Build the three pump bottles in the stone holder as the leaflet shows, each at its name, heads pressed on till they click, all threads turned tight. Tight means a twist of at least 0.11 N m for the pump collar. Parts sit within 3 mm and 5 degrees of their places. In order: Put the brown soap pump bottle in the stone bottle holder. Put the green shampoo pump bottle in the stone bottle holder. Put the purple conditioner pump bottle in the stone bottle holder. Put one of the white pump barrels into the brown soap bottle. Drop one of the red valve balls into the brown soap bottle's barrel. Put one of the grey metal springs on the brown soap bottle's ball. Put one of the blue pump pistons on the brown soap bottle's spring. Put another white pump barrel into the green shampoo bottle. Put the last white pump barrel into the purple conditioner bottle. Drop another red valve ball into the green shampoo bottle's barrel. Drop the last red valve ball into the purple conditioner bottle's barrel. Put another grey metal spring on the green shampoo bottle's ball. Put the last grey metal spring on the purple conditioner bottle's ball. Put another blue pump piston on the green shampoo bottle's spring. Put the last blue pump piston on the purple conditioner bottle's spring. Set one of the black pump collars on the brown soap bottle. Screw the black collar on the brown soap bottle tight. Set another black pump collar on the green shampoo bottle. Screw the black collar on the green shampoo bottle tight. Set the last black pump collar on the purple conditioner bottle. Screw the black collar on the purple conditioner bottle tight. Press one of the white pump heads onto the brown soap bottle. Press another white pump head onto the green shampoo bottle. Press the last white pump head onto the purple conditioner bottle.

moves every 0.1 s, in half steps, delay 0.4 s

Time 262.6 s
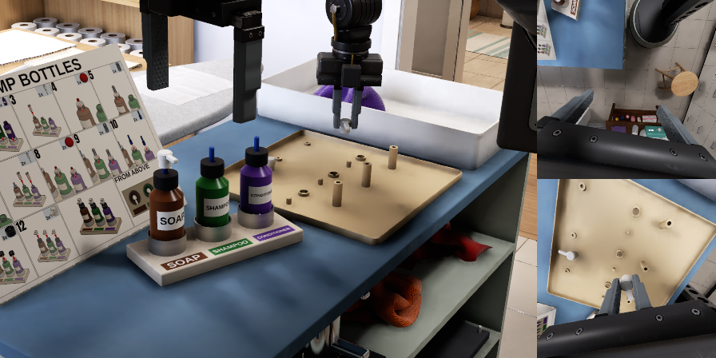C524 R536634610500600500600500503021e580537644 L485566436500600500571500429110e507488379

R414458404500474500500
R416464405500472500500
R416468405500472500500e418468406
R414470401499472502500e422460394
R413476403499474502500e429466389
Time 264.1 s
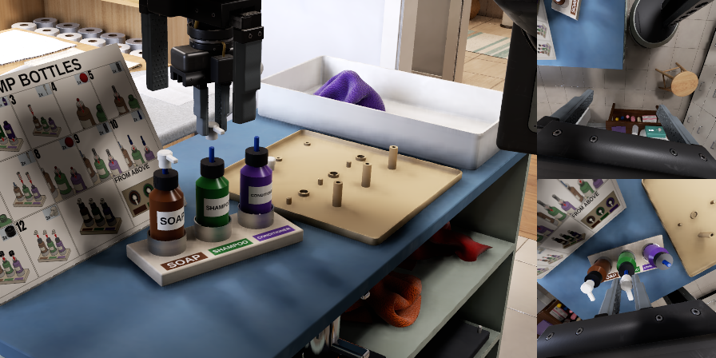C524 R481617549500600500584500555021e525522585 L485566436500600500571500429110e507488379

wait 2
R502502501
R504504500500498500500
R504508500
R503508499
R500510500
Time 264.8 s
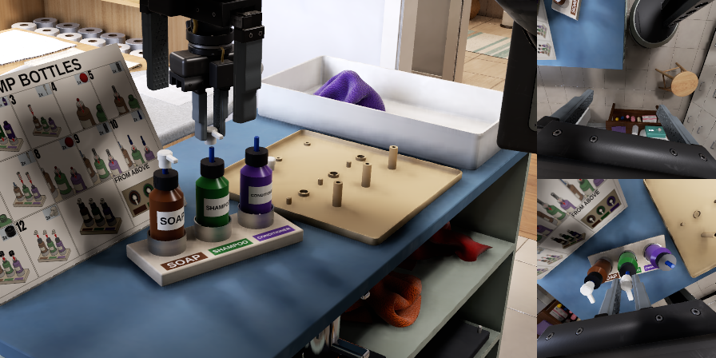C524 R481618549500600500584500555021e524524585 L485566436500600500571500429110e507488379

R500508500
R500510500
R500510500
R500498500
hold
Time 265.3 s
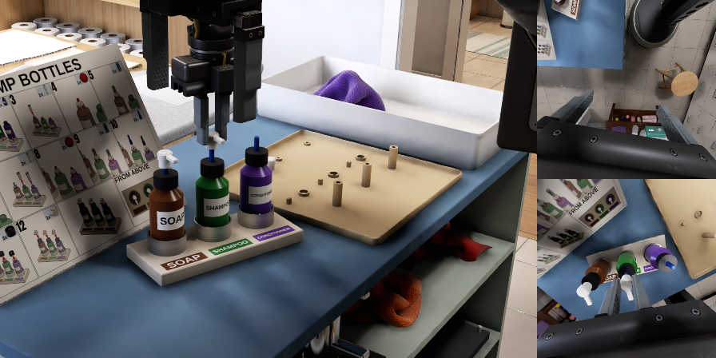C524 R481620549500600500583500555021e524525585 L485566436500600500571500429110e507488379

hold
hold
hold
hold
R502506501
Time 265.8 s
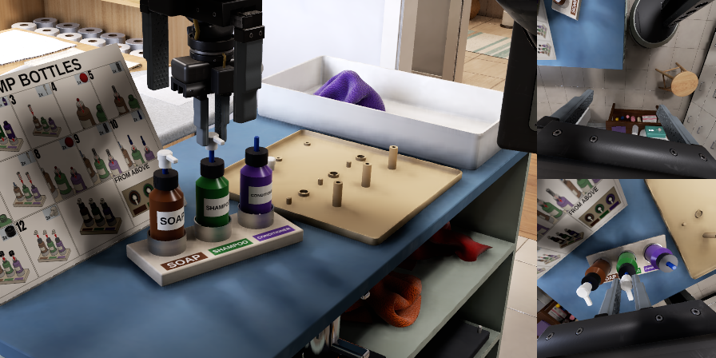C524 R481620549500600500583500555021e524525585 L485566436500600500571500429110e507488379

R502512501
R502516501
R500518500
R500518500
R502522501
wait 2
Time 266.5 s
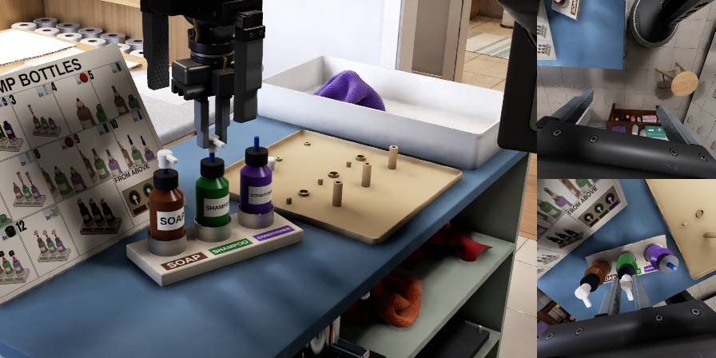C524 R481621549499600500583500555021e524526585 L485566436500600500571500429110e507488379

R499506502
R499502502
R499500502
hold
hold
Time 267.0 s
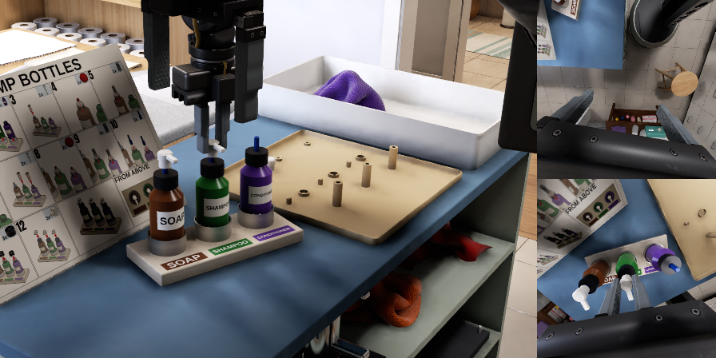C524 R481623549499600500583501555021e524528585 L485566436500600500571500429110e507488379

hold
R502502501500500500520
hold
hold
hold
R500488500
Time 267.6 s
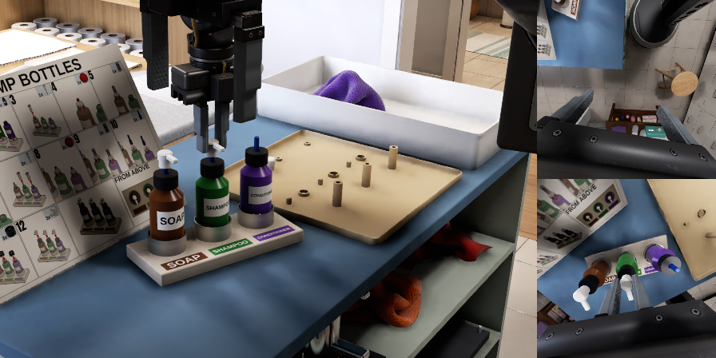C524 R481623549500600500583500555021e524527585 L485566436500600500571500429110e507488379

R500468500
R503456511500504500500
R512456533500514500500
R518470561500534500500
R526492585500560500500
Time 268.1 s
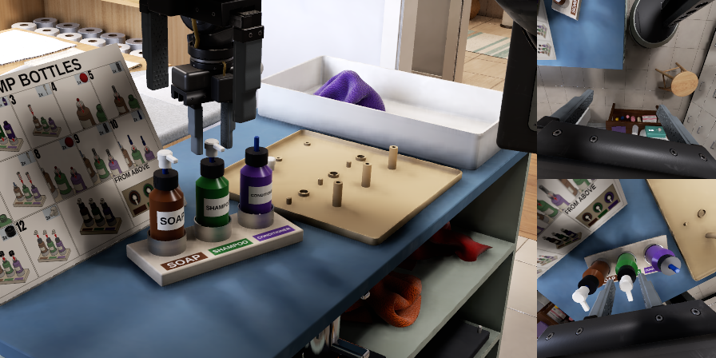C524 R481622549500600500583500555041e524527585 L485566436500600500571500429110e507488379

R528510598500580500500
R529522601498588499500e540522579
R528528598498590499500e539514568
R528532593501590498500e540510561
R529536592501592498500e541522560
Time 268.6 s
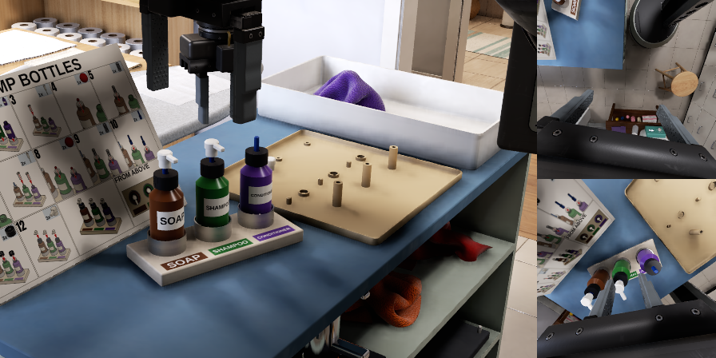C524 R484614559499600500594500535041e529523596 L485566436500600500571500429110e507488379

R529538592500592500500
R528542593500592500500
R527544592500592500500
R526548590500590500500
R526550585500590500500
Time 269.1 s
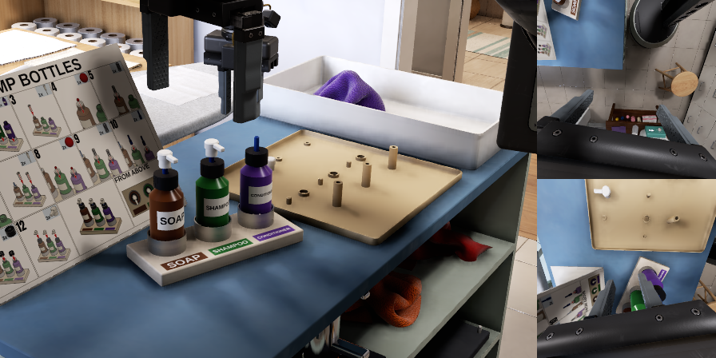C524 R492621584500600500591500458041e539527613 L485566436500600500571500429110e507488379

R525552583500590500500e537538533
R525558583500592500500
R522560575502578501500
R521564565502560501500
R512556547500536500500
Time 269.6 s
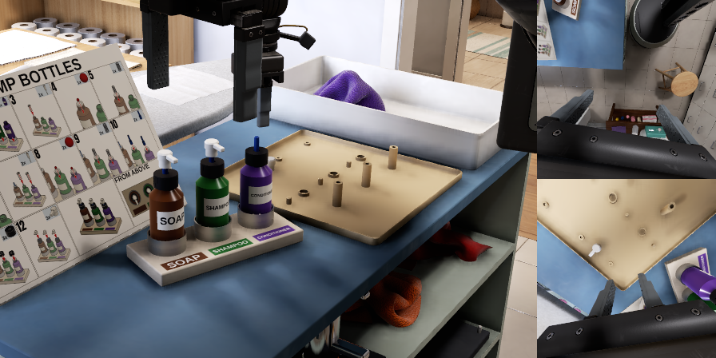C524 R499633607500600499532499405041e551539626 L485566437500600500571500429110e507488379

R509550527500518500500
R503534511
R501520503
R500508500
hold
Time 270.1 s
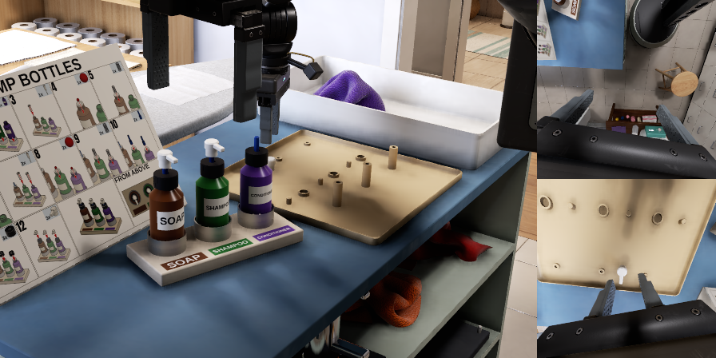C524 R504648624500600499472500404041e557550630 L485566437500600500571500429110e507488379

hold
R500500500
hold
R500502500
R500514500
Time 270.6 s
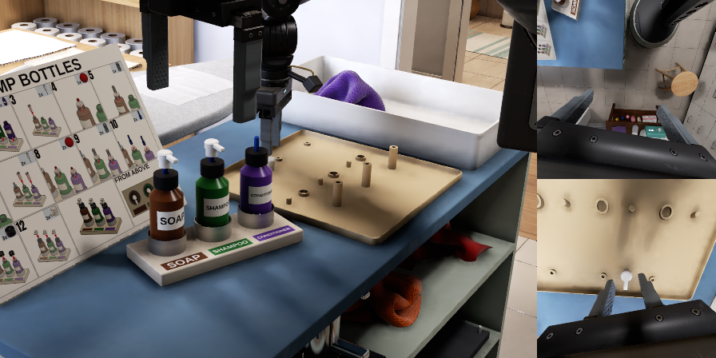C524 R504653626500600500470500405041e557553630 L485566436500600500571500429110e507488379

R500528500
R497534501
R497532501
R500524500
R500514500
hold
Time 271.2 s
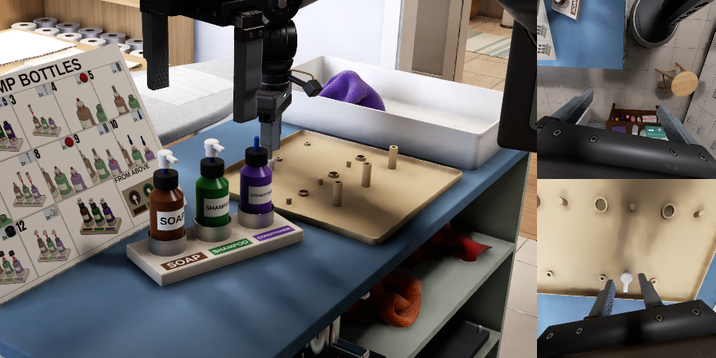C524 R504656626500600500470500404041e557555629 L485566436500600500571500429110e507488379

hold
hold
R500500500500502500460
hold
R501500498500500500500
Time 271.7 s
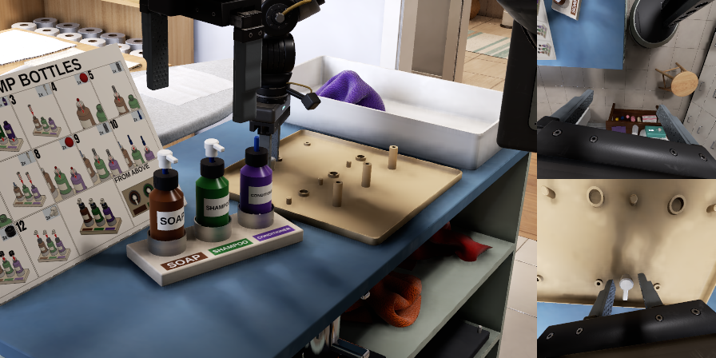C524 R504661626500600500470500404041e555559627 L485566436500600500571500429110e507488379

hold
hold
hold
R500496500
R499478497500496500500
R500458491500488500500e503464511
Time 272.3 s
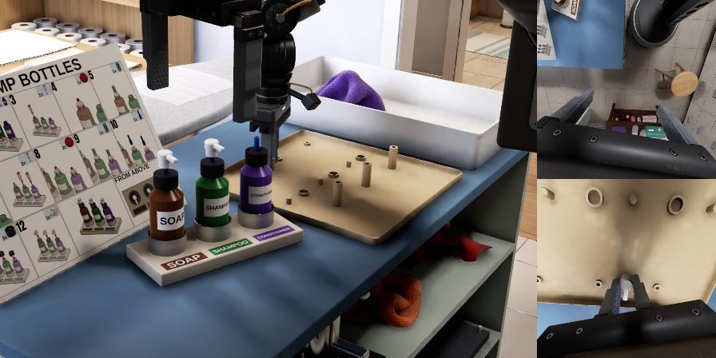C524 R504661626500600500470500405021e556559627 L485566436500600500571500429110e507488379

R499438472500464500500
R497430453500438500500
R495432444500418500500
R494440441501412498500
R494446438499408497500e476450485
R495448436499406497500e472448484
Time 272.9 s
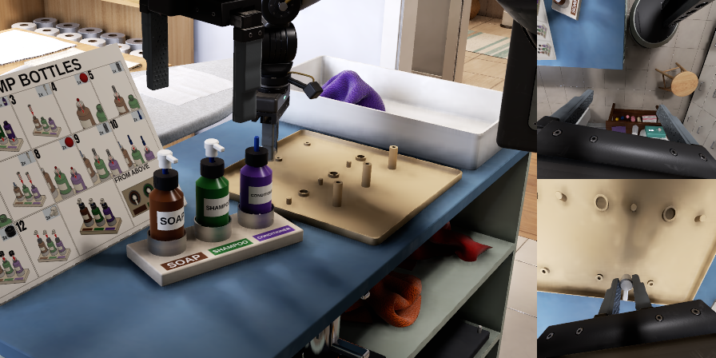C524 R504654623500600500480500402021e556553629 L485566437500600500571500429110e507488379

R495450436500408500500e478450482
R494450434500408500500e477456479
R495454432500408500500e474454473
R495456432498408499500
R492458433500408500500
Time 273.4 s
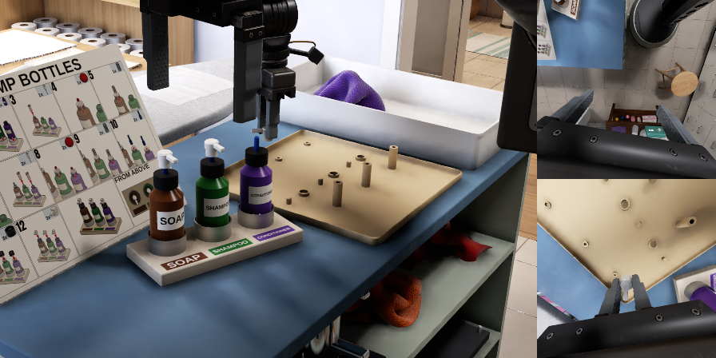C524 R503639608500600500554500416020e552540627 L485566436500600500571500429110e507488379

R493460431500408500500
R494460429500408500500
R494460429500408500500
R495464427500406500500e469458450
R494466425501410498500e470456449
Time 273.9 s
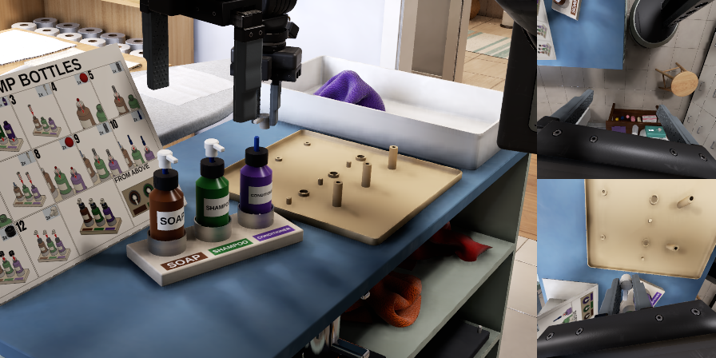C524 R501627591500600500598500482020e546528621 L485566436500600500571500429110e507488379

R493472422500422500500e469464443
R492480424498440499500e469480446
R495498444498466499500
R498514465500484500500
R500520487
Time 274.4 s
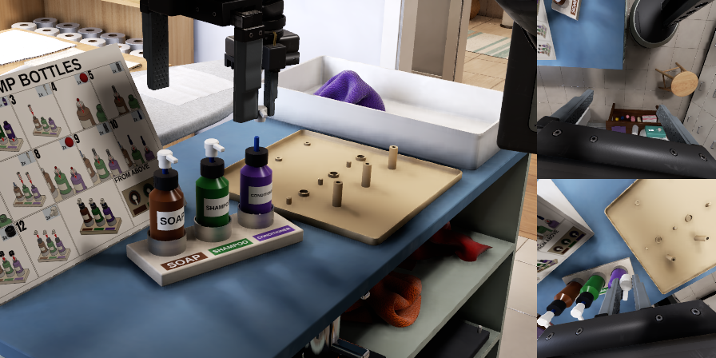C524 R499617573500600501580500559020e538518610 L485566436500600500571500429110e507488379

R499514497
hold
R500502500
hold
hold
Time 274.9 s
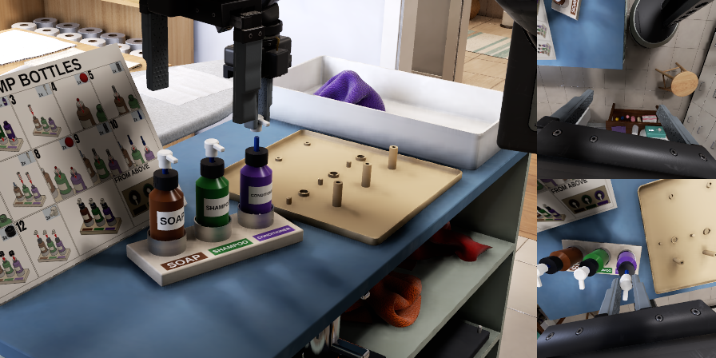C524 R498617561500600501559500581020e533517601 L485566436500600500571500429110e507488379

hold
hold
R502502501
R503504499
R503506499
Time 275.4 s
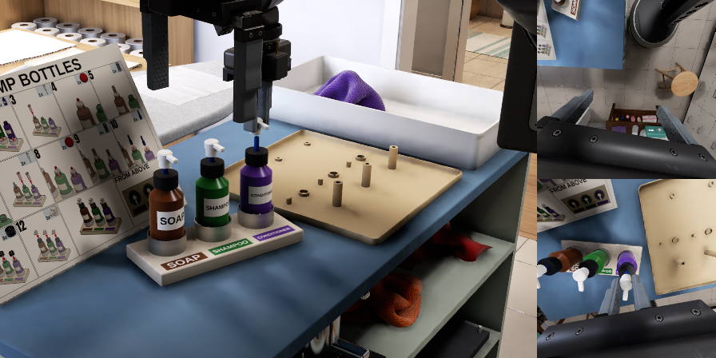C524 R498618561500600500560500580020e532518601 L485566436500600500571500429110e507488379

R502508501
R502510501
R502510501
R500510500
R500510500
R500498500
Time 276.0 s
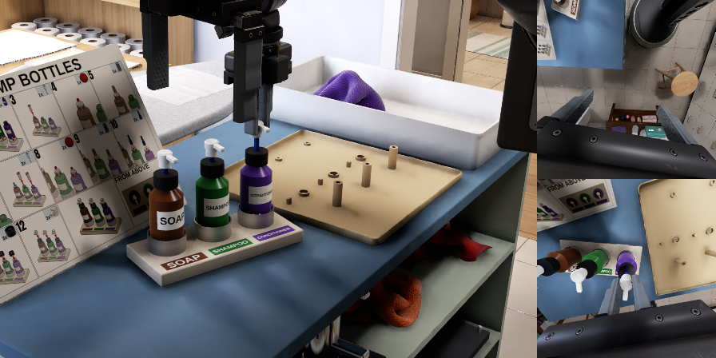C524 R498620561500600500560500580020e532519601 L485566436500600500571500429110e507488379

hold
hold
hold
hold
hold
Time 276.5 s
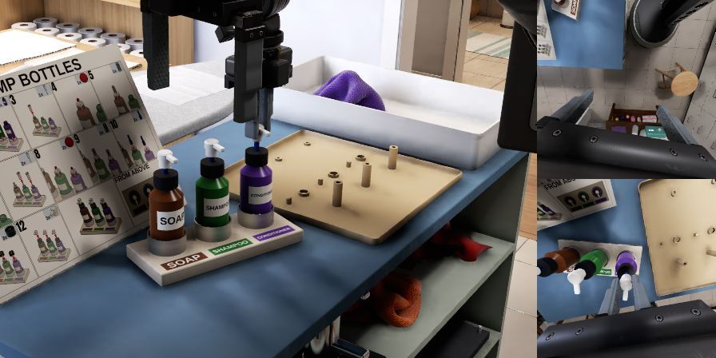C524 R498621561500600500560500580020e532520601 L485566436500600500571500429110e507488379

R500504500
R500508500
R500512500
R500514500
R502516501
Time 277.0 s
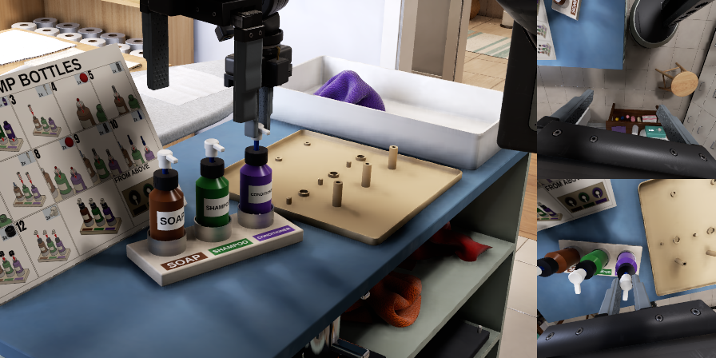C524 R498621561500600500560500580020e532520601 L485566436500600500571500429110e507488379

R501518503
R501518503
hold
R501504503
R502498501
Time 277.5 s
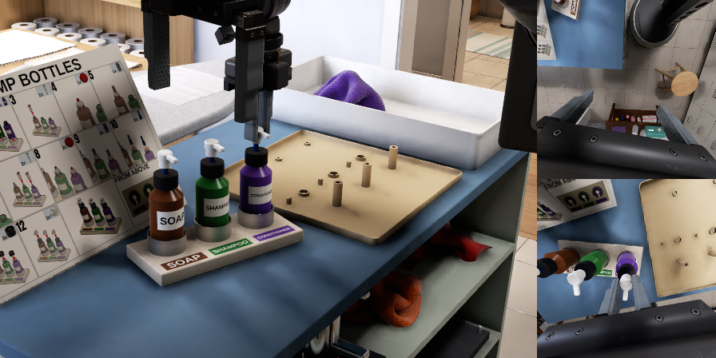C524 R498622560499600500559500580020e532521601 L485566436500600500571500429110e507488379

hold
hold
hold
R502500501500502500525
hold
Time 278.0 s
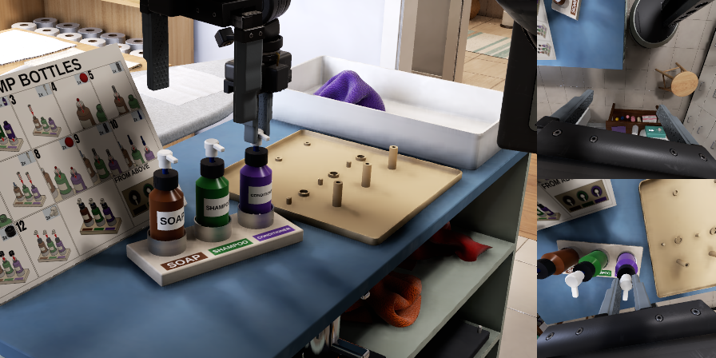C524 R498623561500600500560500580020e532521601 L485566436500600500571500429110e507488379

hold
hold
hold
hold
R500496500
R500476500
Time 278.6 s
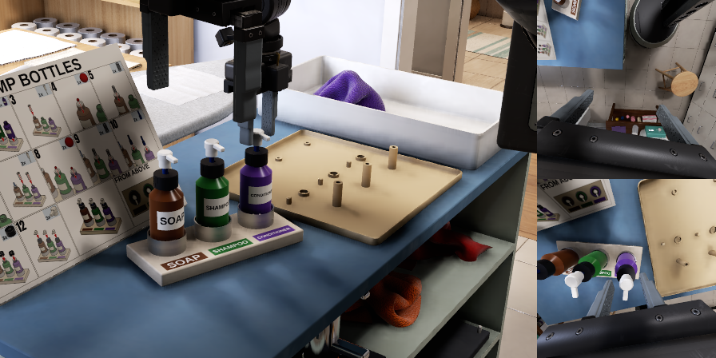C524 R498623561500600500560500580045e532521601 L485566436500600500571500429110e507488379

R502454496
R515436479
R530432459
R540442444
R541460442e497468476
R535478453e496478478
R524488467e497484485
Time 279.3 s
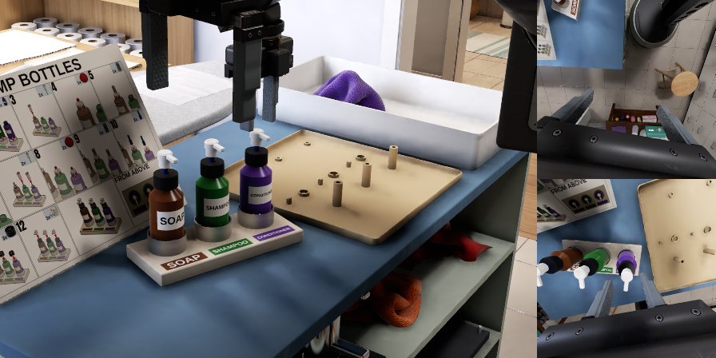C524 R499615559500600500560500580045e533516601 L485566436500600500571500429110e507488379

R513496484
R505498496498500499500
hold
hold
hold
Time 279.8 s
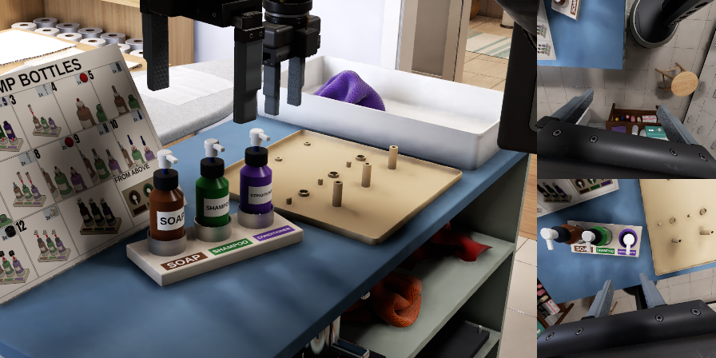C524 R508605547499600500560500580045e533508595 L485566436500600500571500429110e507488379

hold
hold
hold
hold
hold
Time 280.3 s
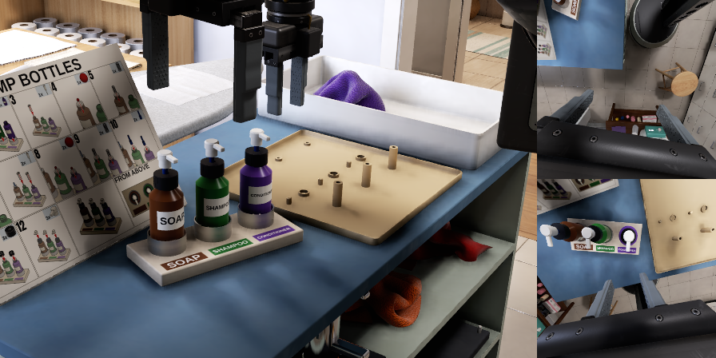C524 R508605547500600500560500580045e533508596 L485566436500600500571500429110e507488379

hold
hold
hold
hold
hold
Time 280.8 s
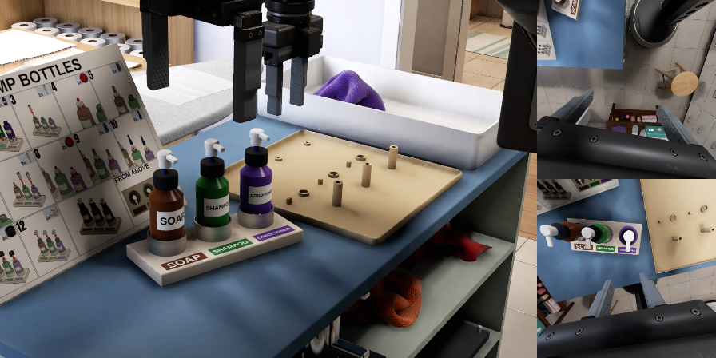C524 R508605547500600500560500580045e533508596 L485566436500600500571500429110e507488379

done
